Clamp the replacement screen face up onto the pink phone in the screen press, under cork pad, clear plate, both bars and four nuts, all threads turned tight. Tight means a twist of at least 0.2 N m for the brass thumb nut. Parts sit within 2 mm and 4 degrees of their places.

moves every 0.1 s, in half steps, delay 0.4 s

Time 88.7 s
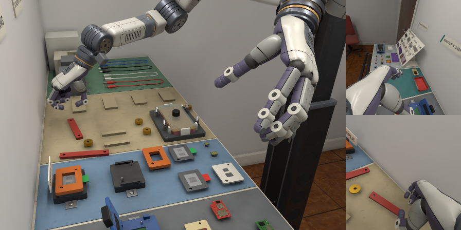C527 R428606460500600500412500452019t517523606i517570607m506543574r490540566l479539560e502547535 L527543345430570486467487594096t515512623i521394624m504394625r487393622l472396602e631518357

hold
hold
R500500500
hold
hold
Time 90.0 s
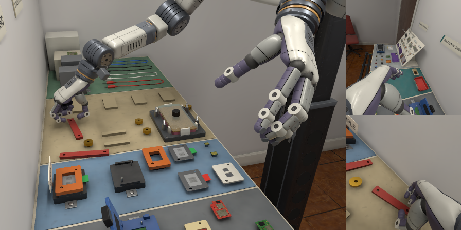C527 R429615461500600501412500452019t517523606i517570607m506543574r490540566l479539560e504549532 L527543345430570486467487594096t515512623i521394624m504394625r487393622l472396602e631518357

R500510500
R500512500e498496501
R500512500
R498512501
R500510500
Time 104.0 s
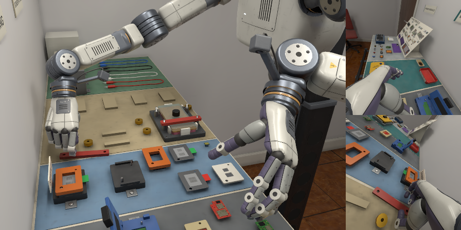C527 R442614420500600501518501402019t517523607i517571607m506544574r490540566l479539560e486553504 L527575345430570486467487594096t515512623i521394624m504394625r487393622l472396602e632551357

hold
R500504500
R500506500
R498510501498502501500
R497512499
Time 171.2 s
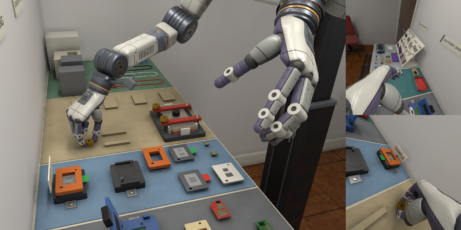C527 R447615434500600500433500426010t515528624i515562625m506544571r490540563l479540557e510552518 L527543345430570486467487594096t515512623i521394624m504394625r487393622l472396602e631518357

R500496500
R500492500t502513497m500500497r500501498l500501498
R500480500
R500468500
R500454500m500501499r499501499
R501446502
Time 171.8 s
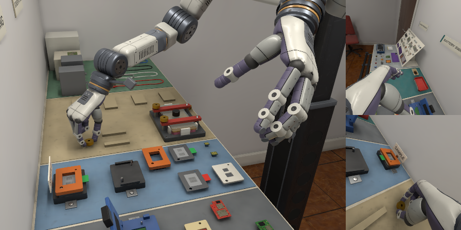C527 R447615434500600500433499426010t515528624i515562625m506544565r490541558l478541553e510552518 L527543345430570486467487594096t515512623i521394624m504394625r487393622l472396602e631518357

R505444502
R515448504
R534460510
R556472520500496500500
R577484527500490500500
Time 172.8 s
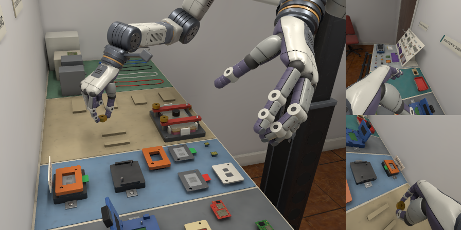C527 R459597438499600499436499423011t516528624i515562625m506545563r490542556l478541551e513555528 L527543345430570486467487594096t515512623i521394624m504394625r487393622l472396602e632518357

R613500536500468500500
R613500536500468500500
R610500535500468500500
R609500536501468497500
R606502535501468497500
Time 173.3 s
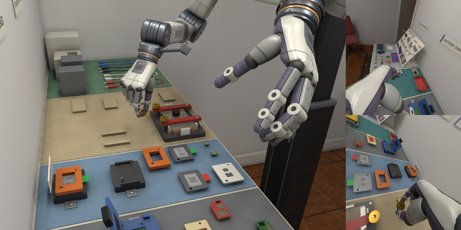C527 R486597447499600499457499410011t516528624i515562625m506545563r490542556l478541551e521558546 L527543345430570486467487594096t515512623i521394624m504394625r487393622l472396602e632518357

R598506533499472498500
R581512525500476500500
R561516520500482500500
R536516509500488500500
R516516506
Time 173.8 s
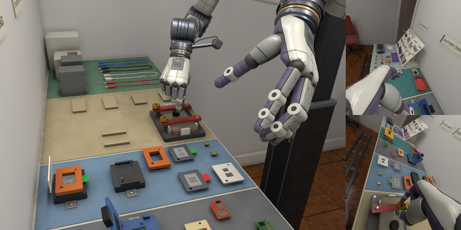C527 R513597456500600499482499402011t516528624i515562625m506545563r490542556l478541551e528557560 L527543345430570486467487594096t515512623i521394624m504394625r487393622l472396602e632518357

hold
R498506501
hold
hold
hold
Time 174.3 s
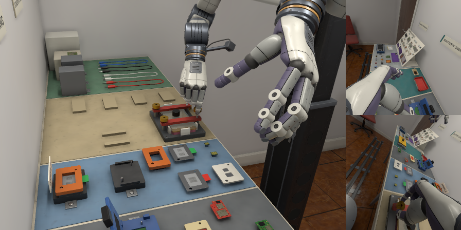C527 R524601459499600499494499400011t516528624i515562625m506545563r490542556l478541551e531556566 L527543345430570486467487594096t515512623i521394624m504394625r487393622l472396602e632518357

R499500498502500499500
R501500497
R502502495502500499500
R502504495502500499500
R500506496
R499508498502500499500
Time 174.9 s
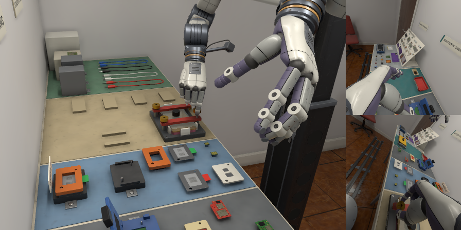C527 R524601459500600499493499400011t516528624i515562625m506545563r490542556l478541551e531556566 L527543345430570486467487594096t515512623i521394624m504394625r487393622l472396602e631518357

R500508500
R500508500
R500506500
R500504500t500514496r500501499
R500500500
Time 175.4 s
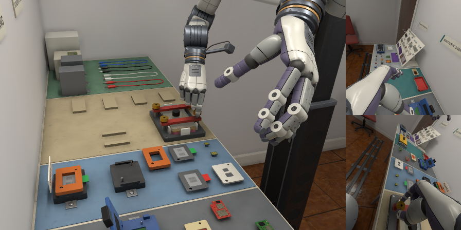C527 R524603458500600501493501400011t516528624i515562625m506545563r490542556l478541551e531556564 L527543345430570486467487594096t515512623i521394624m504394625r487393622l472396602e631518357

hold
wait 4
R500500500500516500500
R500500500500534500500
R500500500500556500500
R498500501501572502500
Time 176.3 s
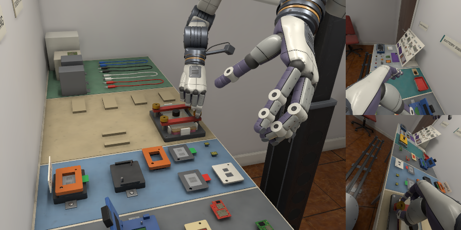C527 R524603458501600501493501400011t515528624i515562625m506545563r490543556l478541551e531556564 L527543345430570486467487594096t515512623i521394624m504394625r487393622l472396602e632518357

R498500501501582502500
R498500501501582502500t503513496i502488496
R498500501501568502500
R498500501501550502500
R498500501501528502500
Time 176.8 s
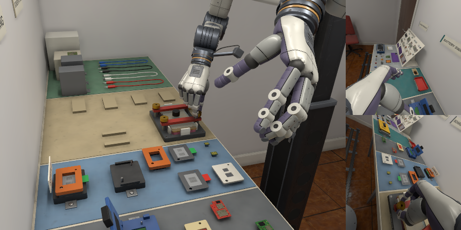C527 R524603459501600501455501411010t514528624i515562625m506545563r490543556l478541551e546561562 L527543345430570486467487594096t515512623i521394624m504394625r487393622l472396602e632518357

hold
hold
hold
R500500500t501507499i500494499
Rt499500500i500499500
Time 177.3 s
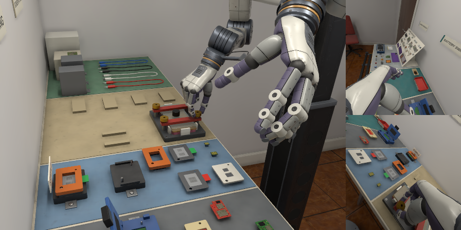C527 R524604459501600500421501438011t515528624i516562625m506545563r490543556l478541551e569563553 L527543345430570486467487594096t515512623i521394624m504394625r487393622l472396602e632518357

Rt500498500i500502500
Rt500496500i500504500
Rt500493500i500509500m500500502r500499502l500499502
Rm500501504r500497503l500499504
Rt501498500m500498508r500498506l500499503
Rm500498508r500499504l501499505
Rm500499506l501499504
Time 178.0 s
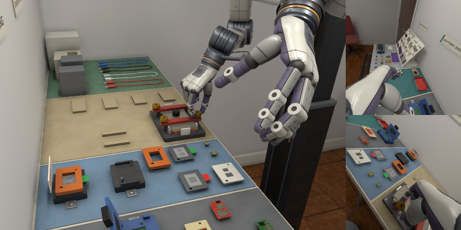C527 R524604459500600501421501438014t515525624i516565626m506545563r490543556l478541551e569563552 L527543345430570486467487594096t515512623i521394624m504394625r487393622l472396602e631518357

Rm500500503r500500502l501499504
Rr500500502
Rm500500501r500500502
Rr500500502
R502500504r500500502
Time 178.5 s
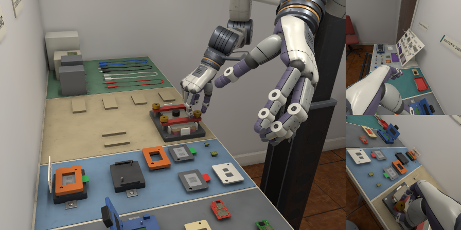C527 R524604459501600501421501438022t515521624i516573626m506543572r490540562l478539557e569563552 L527543345430570486467487594096t515512623i521394624m504394625r487393622l472396602e631518357

R510500520
R516502539
R521502543
R524500535
R529502519i500494499
R534502506i501493499
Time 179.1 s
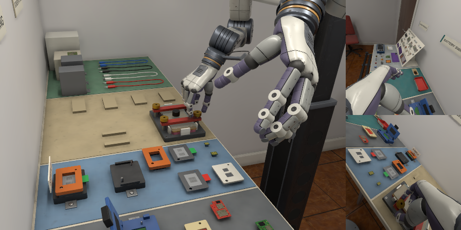C527 R525604461501600501421501438022t515521624i516573626m506543574r490540566l479539559e569563554 L527543345430570486467487594096t515512623i521394624m504394625r487393622l472396602e632518357

R535500490i501492499
R530500474
R518500463e501510470
R501502460
R481502465i500503500
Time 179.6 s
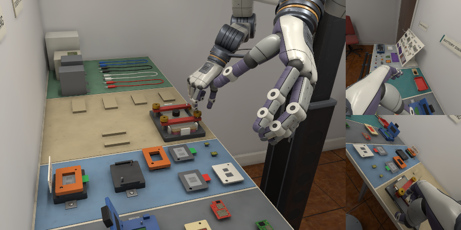C527 R530604467500600501421500439022t515521624i514573625m506543574r490540566l479539559e574560561 L527543345430570486467487594096t515512623i521394624m504394625r487393622l472396602e631518357

R472502474i500505501
R466500494i500507501
R469500513i499508501
R475500530i498507501
R482502540
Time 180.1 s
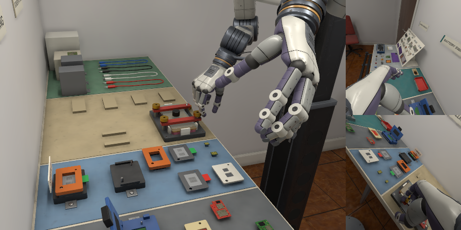C527 R532604460501600500421501438018t515521624i516565624m506543574r490540566l479539559e575562555 L527543345430570486467487594096t515512623i521394624m504394625r487393622l472396602e632518357

R499502538
R515502531i499495500
R527500518i500494500
R532500507i501493499
R532500489i502493499
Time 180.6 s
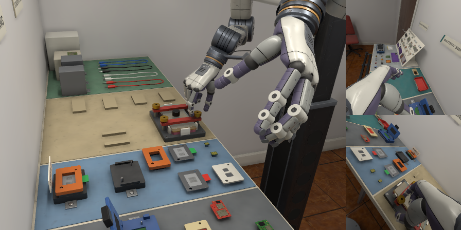C527 R526604463500600500421501438024t515522624i514578626m506543574r490540566l479539559e571562557 L527543345430570486467487594096t515512623i521394624m504394625r487393622l472396602e632518357

R528500475
R516500464
R501502462
R481500465i500503501
R469502473i500506501
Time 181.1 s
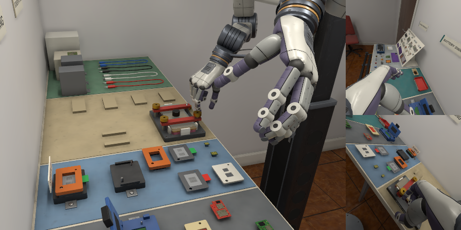C527 R532604466500600501421501439020t515521624i515570625m506543574r490540566l479539559e575559561 L527543345430570486467487594096t515512623i521394624m504394625r487393622l472396602e631518357

R463500493i499506501
R469500513i499507501
R475500530i498506501e478496528
R485502538
R499502538i499497499
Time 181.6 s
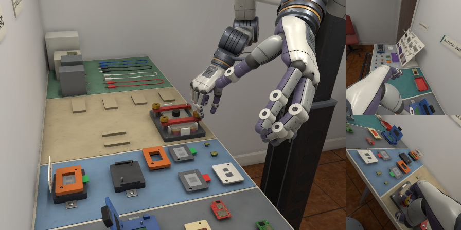C527 R530604459501600500421501438019t515522624i516568625m506543574r490540566l479539559e575562553 L527543345430570486467487594096t515512623i521394624m504394625r487393622l472396602e632518357

R513502531i500494499
R527500518i500493499
R532500507i501493499
R533500491i501493500
R528500475
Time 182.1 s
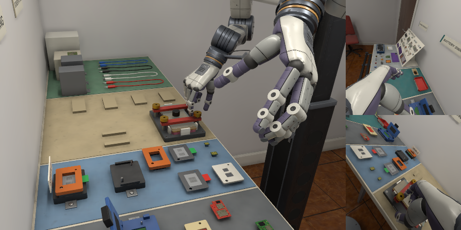C527 R526604465501600500421501438024t515522624i514578626m506543574r490540566l479539559e571561559 L527543345430570486467487594096t515512623i521394624m504394625r487393622l472396602e632518357

R518500463i501498500
R501502460
R482500462i501504500
R469500473i500505501
R465500492i499507501
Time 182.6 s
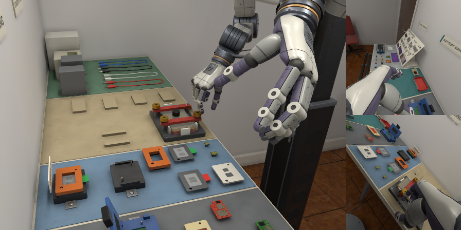C527 R533604465501600500421501439019t515521624i515567625m506543574r490540566l479539559e576559560 L527542345430570486467487594096t515512623i521394624m504394625r487393622l472396602e631518357

R469502513i499507501
R475502530
R483502539i498502500
R499500538
R513500531i499494500
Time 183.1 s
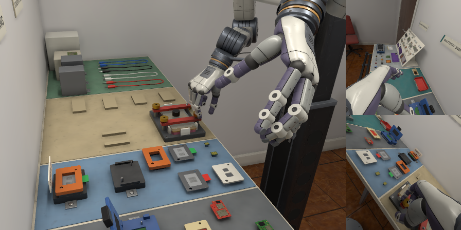C527 R529604459501600500422501438020t515522624i516570625m506543574r490540566l479539559e574562553 L527543345430570486467487594096t515512623i521394624m504394625r487393622l472396602e632518357

R527500520i500493500
R532500507i501493500
R533500491e514498498
R526502476
R516502464
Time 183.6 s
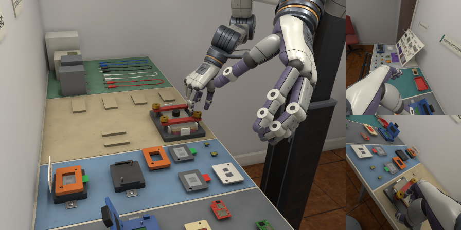C527 R527604466501600500421501438024t515521624i514577626m506543574r490540566l479539559e573560560 L527543345430570486467487594096t515512623i521394624m504394625r487393622l472396602e631518357

R499500461i501501500
R483500464i501504500
R469500473i500506500
R463500493i499507500
R466500512i499507501
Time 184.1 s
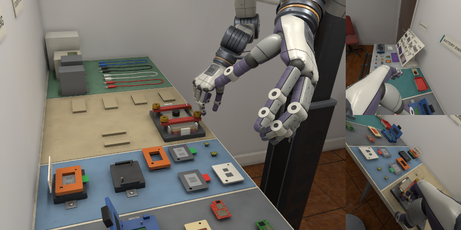C527 R533604463501600500421501438019t515521624i515567625m506543574r490540566l479539559e577560559 L527542345430570486467487594096t515512623i521394624m504394625r487393622l472396602e631518357

R475500530i498506501
R483502539
R499502538
R512502530i499494499
R526500516i500493499
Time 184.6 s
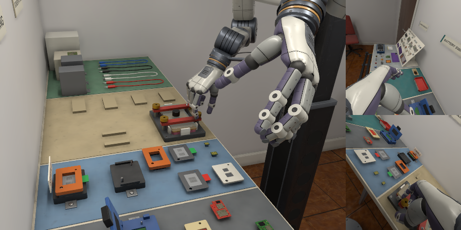C527 R528604460501600500422501438023t515522624i516576626m506543574r490540566l479539559e573562554 L527543345430570486467487594096t515512623i521394624m504394625r487393622l472396602e632518357

R531500505i501493499
R532500489i501493500
R527500478i501495500
R518500463i501497500
R501500460i501501500
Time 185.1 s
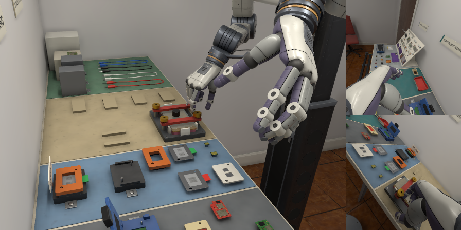C527 R529604467500600500421501439023t515521624i514575625m506543574r490540566l479539559e574560561 L527543345430570486467487594096t515512623i521394624m504394625r487393622l472396602e631518357

R483500464i501503501
R469502473i500505501
R464500495i499506501e470510492
R465500510i499506500
R469498510i499505500
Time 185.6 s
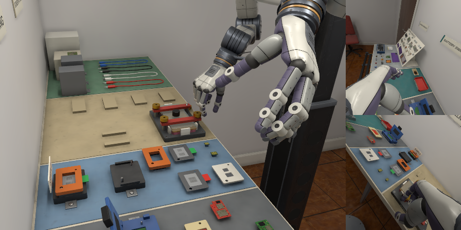C527 R533604461500600500421501438019t515522624i516567624m506543574r490540566l479539559e578561556 L527543345430570486467487594096t515512623i521394624m504394625r487393622l472396602e632518357

R471496501i498501500
R481496493i499499500
Ri500498500
hold
Ri500498500
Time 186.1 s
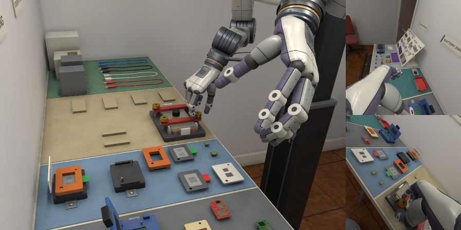C527 R526604460501600500421501438023t515522624i515575625m506543574r490540566l479539559e572563554 L527543345430570486467487594096t515512623i521394624m504394625r487393622l472396602e631519357

hold
R506500513
R515500531
R522502541
R523502538
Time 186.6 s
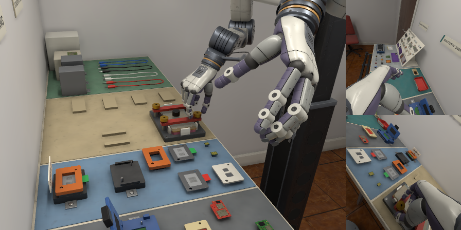C527 R524604459501600501421501438022t515522624i515573625m506543574r490540566l479539559e570563552 L527543345430570486467487594096t515512623i521394624m504394625r487393622l472396602e631518357

R526502527i501494499
R532502516i502491499
R536500500i502491499
R536500483i502492499
R523500469
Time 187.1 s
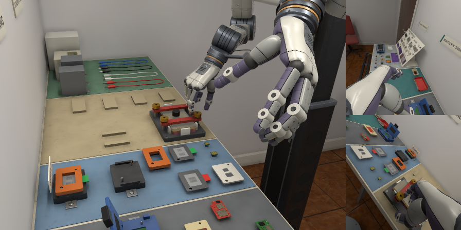C527 R527604466500600500421500438025t515522624i514579626m506543574r490540566l479539559e573561559 L527543345430570486467487594096t515512623i521394624m504394625r487393622l472396602e631518357

R507502463i500500501
R490502465i499503501
R476500469e470516470
R468500484i499504500e456514488
R467498505
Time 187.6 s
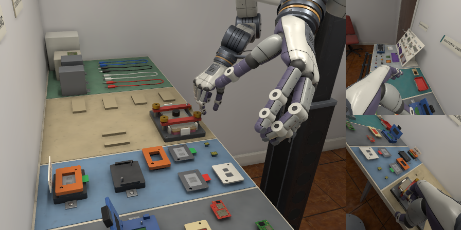C527 R534604464500600501421501438020t515521624i516569625m506543574r490540566l479539559e578560559 L527543345430570486467487594096t515512623i521394624m504394625r487393622l472396602e631518357

R472500525i499505500
R478500537
R491502542
R508500539i499494500
R523502529i500492500
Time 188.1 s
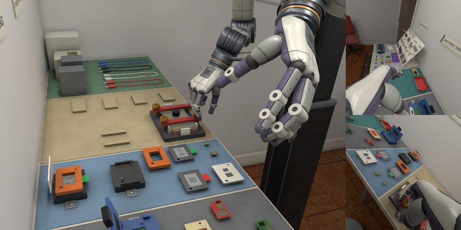C527 R529604459501600500422501438022t515522624i516573626m506543574r490540566l479539559e572563554 L527543345430570486467487594096t515512623i521394624m504394625r487393622l472396602e632518357

R532500516i501490499
R535500499i501491499
R533500482
R523500469i501496500
R508502465i501500500
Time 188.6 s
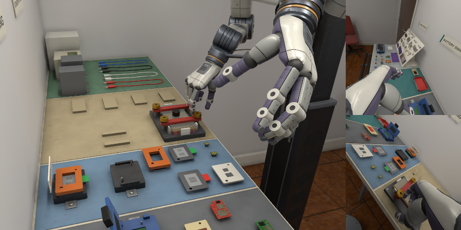C527 R528604467500600500421501438024t515521624i513577626m506543574r490540566l479539559e572560561 L527543345430570486467487594096t515512623i521394624m504394625r487393622l472396602e631518357

R491500467i500502500
R477500471i500504500
R471500485i499505501
R469500504i499505501
R473500522i499506501e476498520
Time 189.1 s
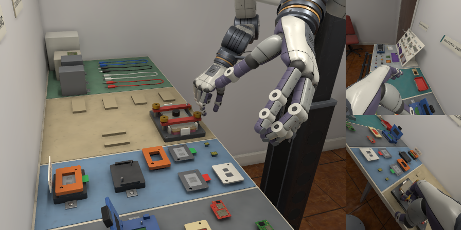C527 R533604462500600501421501438019t515522624i515568625m506543574r490540566l479539559e576561558 L527543345430570486467487594096t515512623i521394624m504394625r487393622l472396602e631518357

R475500536
R483490539i498500500
R492468529i499495500
R497462512i500494500
R498474501i500495499
